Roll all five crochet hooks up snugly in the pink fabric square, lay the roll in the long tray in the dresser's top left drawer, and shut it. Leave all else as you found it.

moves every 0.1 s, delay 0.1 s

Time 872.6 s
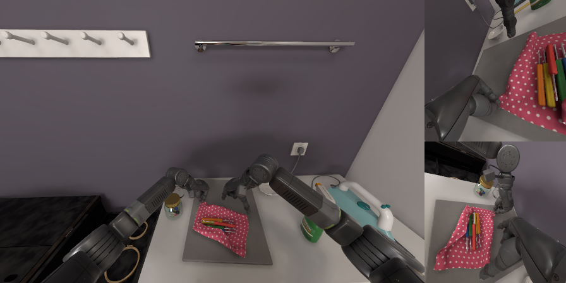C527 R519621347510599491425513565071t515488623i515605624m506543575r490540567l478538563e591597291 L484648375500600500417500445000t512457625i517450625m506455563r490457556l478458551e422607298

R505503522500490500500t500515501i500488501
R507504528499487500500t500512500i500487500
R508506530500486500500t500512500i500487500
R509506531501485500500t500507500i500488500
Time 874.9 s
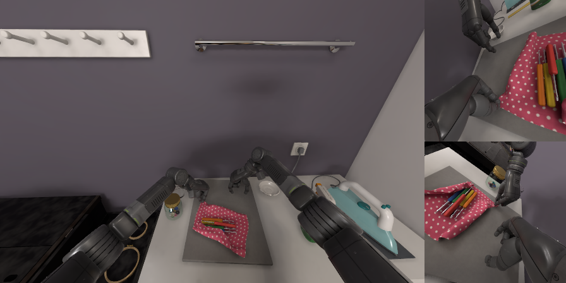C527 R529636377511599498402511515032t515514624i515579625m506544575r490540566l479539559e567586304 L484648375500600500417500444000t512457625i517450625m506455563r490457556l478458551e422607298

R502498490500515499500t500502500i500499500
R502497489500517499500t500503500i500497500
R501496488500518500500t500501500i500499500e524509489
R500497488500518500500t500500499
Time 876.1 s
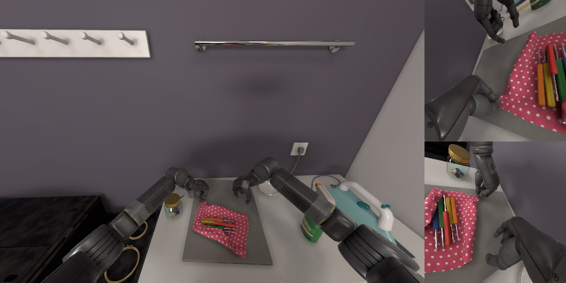C527 R531634364508599489439514578026t515518624i515575625m506544574r490540566l479539559e589597291 L484648375500600500417500444000t512457625i517450625m506455563r490457556l478458551e422607298

R500502491498518500500
R500501491499518499500
R501501491499518499500
R501502490498518500500e501502499
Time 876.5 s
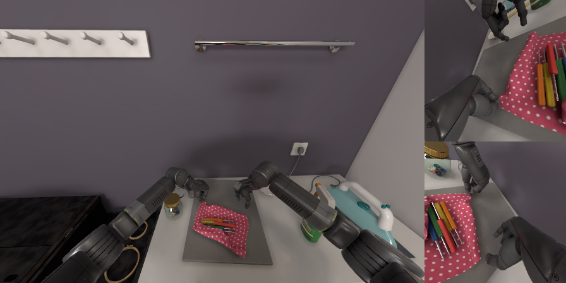C527 R531635360505599486462515591026t515518624i515575625m506544574r490540566l479539559e590600290 L484648375500600500417500444000t512457625i517450625m506455563r490457556l478458551e422607298

R501502490498518500500
R500501491498518500500
R500501491498518500500
R500501491499518499500
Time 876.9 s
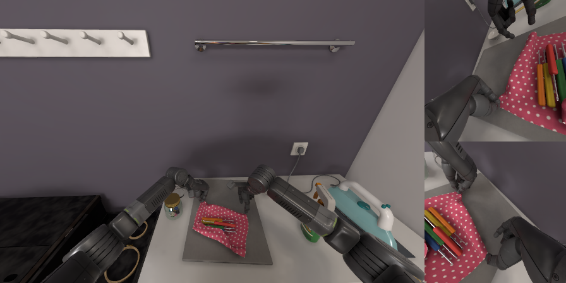C527 R531636356501598482488518598026t515518624i515575625m506544574r490540566l479539559e591601289 L484648375500600500417500444000t511457625i517450625m506455563r490457556l478458551e422607298

R500502491499518499500
R500502491498517499500
R501501493499513500500
R500500495499509500500
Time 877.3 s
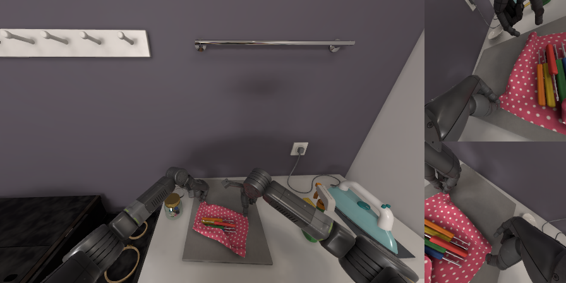C527 R531637353497598480514520597026t515518624i515575625m506544574r490540566l479539559e588603289 L484648375500600500417500444000t511457625i517450625m506455563r490457556l478458551e422607298

hold
R500499498
hold
R500499499
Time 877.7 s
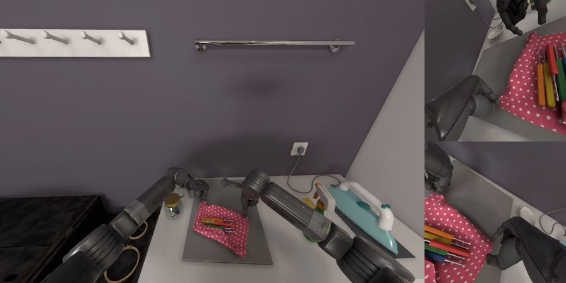C527 R531637352495598480522521595026t515518624i515575625m506544574r490540566l479539559e588604289 L484648375500600500417500444000t511457625i517450625m506455563r490457556l478458551e422607298

R500500499
R499505499
R498511499
R498514498
R498513498
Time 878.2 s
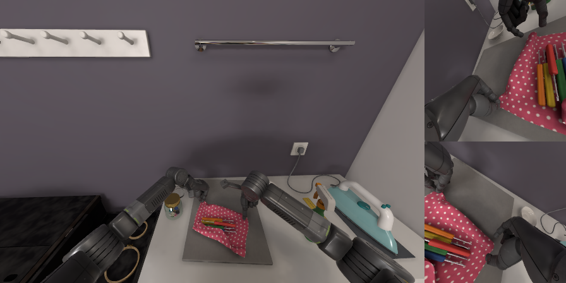C527 R531639351495598480522521595026t515518624i515575625m506544574r490540566l479539559e587605288 L484648375500600500417500444000t511457625i517450625m506455563r490457556l478458551e422607298

R499512498501501499500
R498512499
R499507499500500500500
R500501499
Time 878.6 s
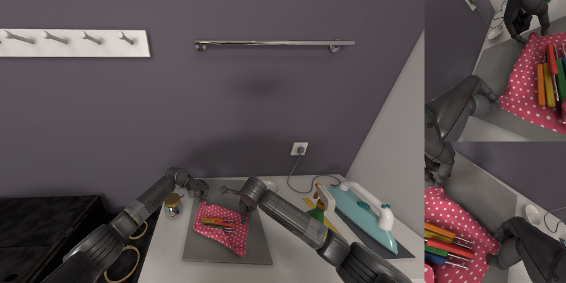C527 R530645351496598480523520595026t515518624i515575625m506544574r490540566l479539559e587607287 L484648375500600500417500444000t511457625i517450625m506455563r490457556l478458551e422607298

hold
hold
Rt500506500i500496500
hold
Rt500505500i500496500
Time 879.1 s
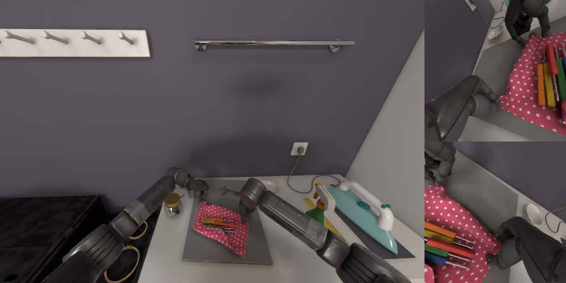C527 R530646351496598480522521595026t515518625i515575625m506544574r490540566l479539559e587608287 L484648375500600500417500444000t511457625i517450625m506455563r490457556l478458551e422607298

Rt500505500i500496500m500500501
Rt500504500i500496500
Rt500505500i500496500
Rt500505500i500496500
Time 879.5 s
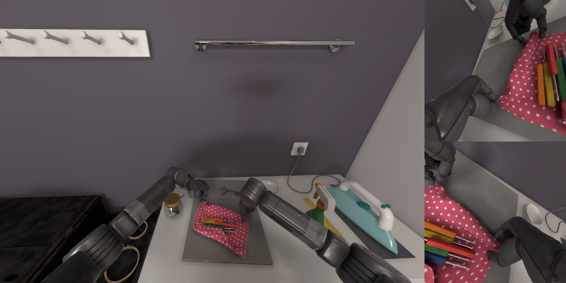C527 R530646351496598480522521595015t515526625i515569625m506543574r490540566l479539559e587608287 L484648375500600500417500444000t511457625i517450625m506455563r490457556l478458551e422607298

Rt500505500i500496500
Rt500504500i500495500
R499499499t500505500i500495500
Rt500505500i500495500
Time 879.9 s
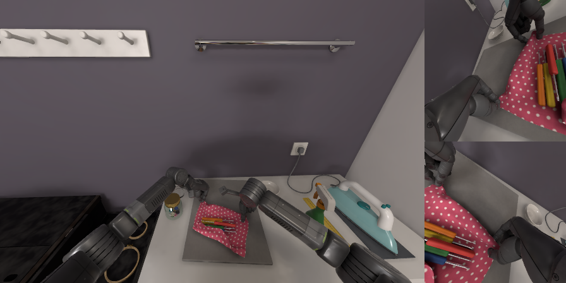C527 R530646351496598480522521595007t515532625i516564625m506544575r490540566l479539559e587608287 L484648375500600500417500444000t511457625i517450625m506455563r490457556l478458551e422607298

Rt499505500i500495500
Rt500505500i501495500
Rt500505500i501495500
Rt500505500i500495500
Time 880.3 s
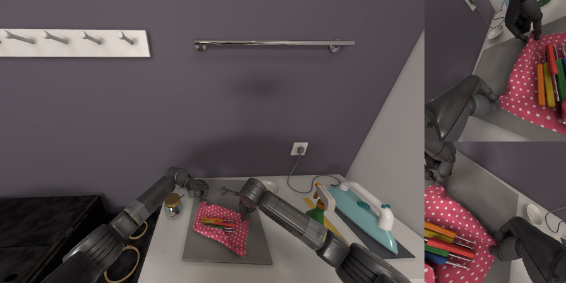C527 R530646351496598480522521595000t515538625i516558626m506544575r490540566l479539559e587608287 L484648375500600500417500444000t511457625i517450625m506455563r490457556l478458551e422607298

Rt500506500i500495500
Rt500506499i501494499
Rt500507499i501492498
R500497499t501506498i501493498
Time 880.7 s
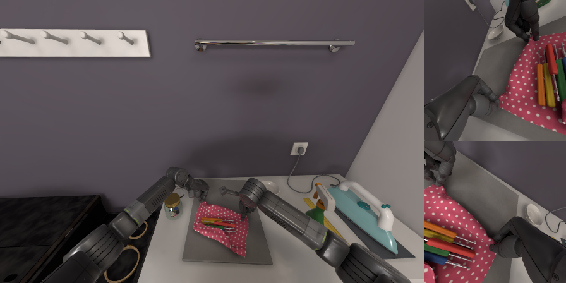C527 R530646351496598480522521595000t515540626i516555627m506544575r490540566l479539559e587608287 L484648375500600500417500444000t511457625i517450625m506455563r490457556l478458551e422607298

R500494499t501511496i502488496m500500498r500501498l500501499
R500491500t501519494i503481493m500500497r500500497l500500497
R500489499t502522493i504481493m500500497r500500497l501500497
R500487498i503482493m500500497r500500497l501501497
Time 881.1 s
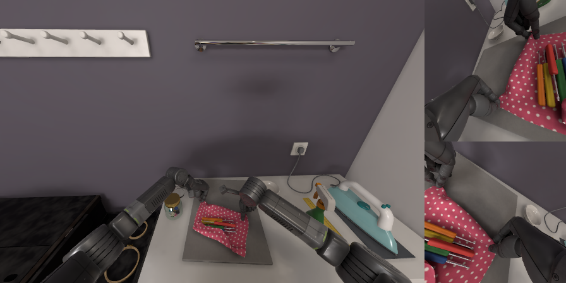C527 R530644351496598480522521595000t515539626i516552626m506544573r490540564l479539558e587607287 L484648375500600500417500444000t511457625i517450625m506455563r490457556l478458551e422607298

R500486498m500500497r500500497l501501498
R500486499m500500497r500500497l500500498e502492504
R500487499i501481492m500500497r500500497l500500498
R500489499m500500497l500500498
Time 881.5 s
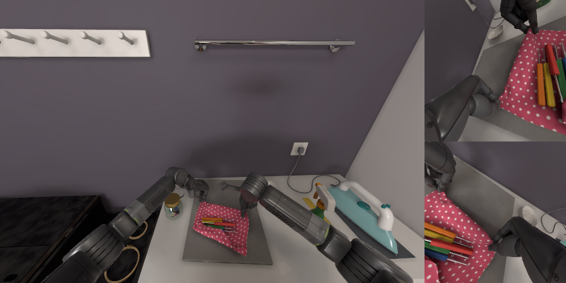C527 R530639351496598480522521595000t517540626i520553626m506544569r490540561l479540555e587605288 L484648375500600500417500444000t511457625i517450625m506455563r490457556l478458551e422607298

R500492499m500500497r500501497l500501498
R500494499m500500497
Rm500500497l500501499
Rm500501498r500501499l500501499
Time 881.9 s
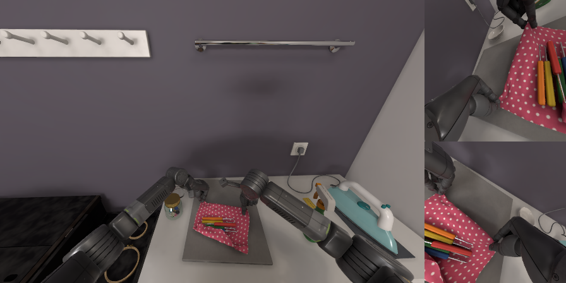C527 R530636351496598480522521595000t515541626i517554626m506544566r490541558l479540552e587603289 L484648375500600500417500444000t511457625i517450625m506455563r490457556l478458551e422607298

hold
R500498500m500501499r499501499
R499494500r499501499
R498489501r500502499
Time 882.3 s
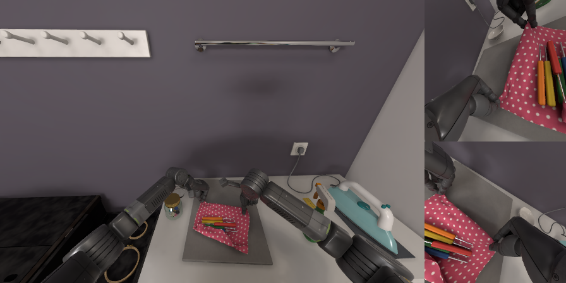C527 R530635351496598480522521595000t515541626i517554626m506545563r490542556l478541551e587603289 L484648375500600500417500444000t511457625i517450625m506455563r490457556l478458551e422607298

R498487502
R498489501
R499493500
hold
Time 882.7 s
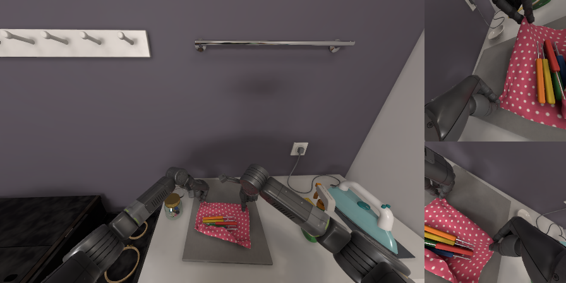C527 R530631351496598480522521595000t515541626i517554626m506545563r490543556l478541551e586601291 L484648375500600500417500444000t511457625i517450625m506455563r490457556l478458551e422607298

R500498499
hold
hold
hold
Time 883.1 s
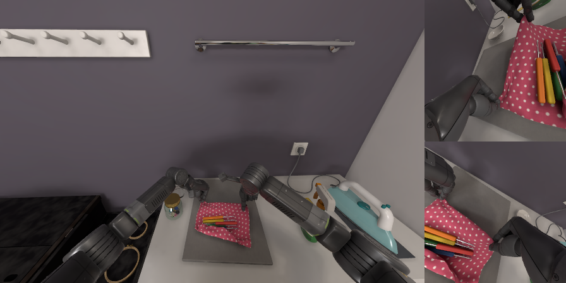C527 R530630351496598480522521595000t515541626i517554626m506545562r490543556l478541551e586601291 L484648375500600500417500444000t511457625i517450625m506455563r490457556l478458551e422607298

R500505500
R501512500
R502514496
R502512491
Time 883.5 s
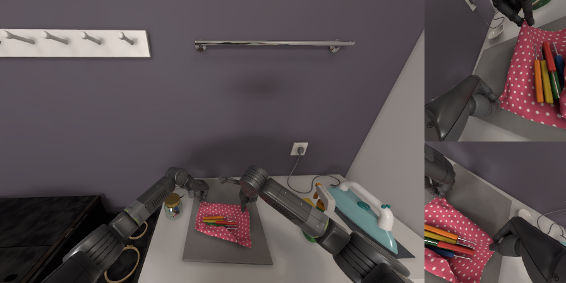C527 R530634352496598480522521595000t515541626i517554626m506545562r490543556l478541551e586602290 L484648375500600500417500444000t511457625i517450625m506455563r490457556l478458551e422607298

R501510488
R501509488
R501508487
R500507486
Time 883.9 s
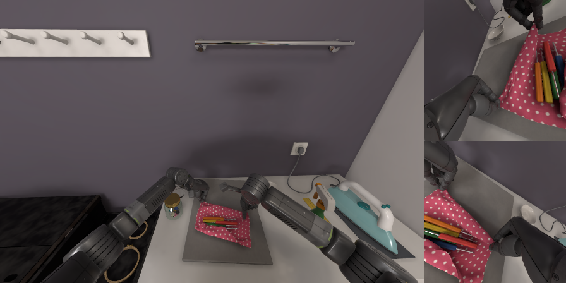C527 R530639347496598480522521595000t515541626i517554626m506545562r490543556l478541551e588605287 L484648375500600500417500444000t511457624i517450625m506455563r490457556l478458551e422607298

R501507486
R501506487
R500503492
R500501497
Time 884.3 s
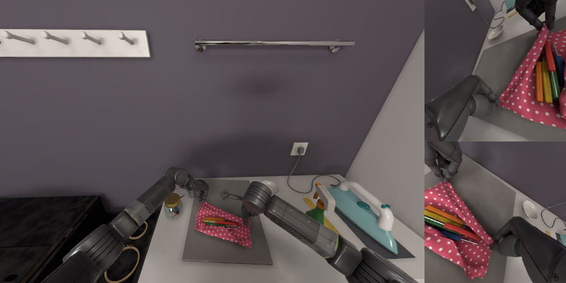C527 R531642342496598480522520595000t515541626i517554626m506545562r490543556l478541551e591608284 L484648375500600500417500445000t511457624i517450625m506455563r490457556l478458551e422607298

hold
R500499499
hold
hold
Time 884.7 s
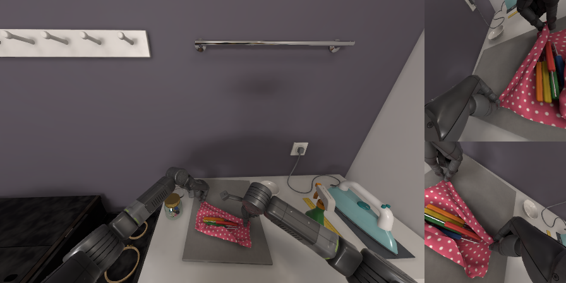C527 R531642342496598480522521595000t515541626i517554626m506545562r490543556l478541551e591608284 L484648375500600500417500445000t511457624i517450625m506455563r490457556l478458551e422607298

R499501498
R497504498
R496505497
R497505498
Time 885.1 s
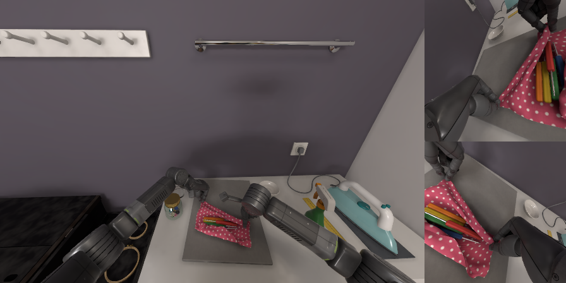C527 R530643341496598480522521595000t515541626i517554626m506545562r490543556l478541551e590609283 L484648375500600500417500445000t511457624i517450625m506455563r490457556l478458551e422607298

R498503498
hold
hold
hold
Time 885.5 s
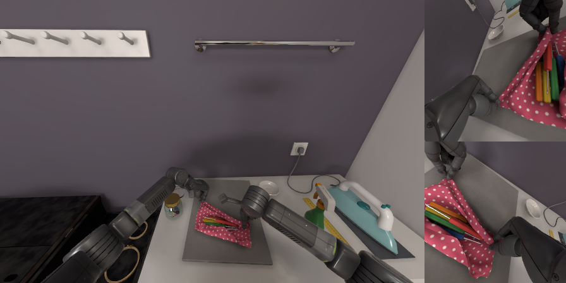C527 R529644341496598480522521595000t515541626i517554626m506545562r490543556l478541551e590610283 L484648375500600500417500445000t511457624i517450625m506455563r490457556l478458551e422607298

hold
hold
hold
Rt501519494i502481493m500500501r499500500
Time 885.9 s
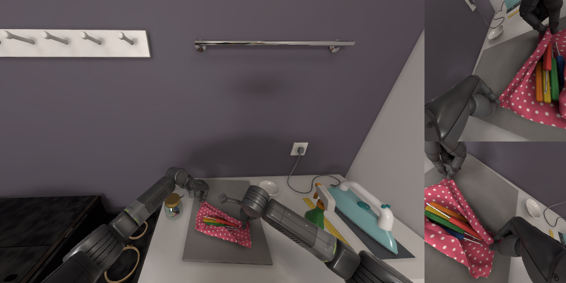C527 R529644341496598480522521595000t515541626i517554626m506545562r490543556l478541551e590610283 L484648375500600500417500445000t511457624i517450625m506455563r490457556l478458551e422607298

Rt501507497i501492497m500499504r500498502l500499501
Rt499491499i496507499m500500507r500497508l501498506
Rt502482499i492520501m500499509r500498506l501498505
Rt504482498i496522499m500499508l500499503
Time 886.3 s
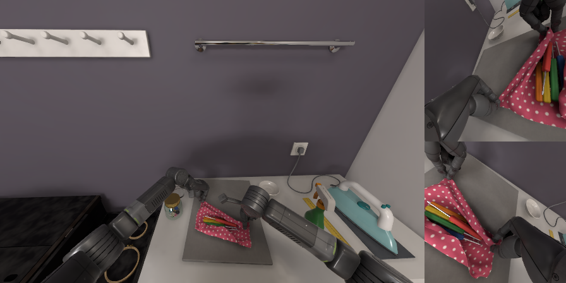C527 R529644341496598480522521595000t512540625i520553626m506544567r490541559l478540553e590610283 L484648375500600500417500445000t511457624i517450625m506455563r490457556l478458551e422607298

Rt501489499i497511499r500500502l500500502
Rt500496500i499502499r500500502
Ri499498500r500500502
Rt500501500r500500502l500500502
Rr500500502
